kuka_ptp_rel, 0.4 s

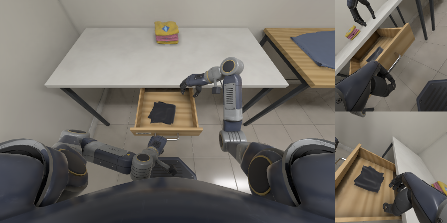R joints 21 36 -22 94 53 -101 -47, 488 -117 864, 3 8 -100, 35 93 9, 47, tips 15 16 125, 21 78 125, 4 78 125, -12 78 121, -28 80 110. L joints 47 40 -145 128 -16 -90 85, 225 32 731, 0 0 -100, -94 35 0, 0, tips 15 -41 123, 17 -53 125, 7 -44 68, -10 -42 60, -22 -41 54. Torso joints 501. Base. Head 0 60. Camera 99 0 1345, 50 0 -87, 0 -100 0

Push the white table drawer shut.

L: PTP_REL {A1 -1.88, A2 0.47, A3 -1.34, A4 -3.19, A5 -0.69, A6 1.98, A7 3.66}
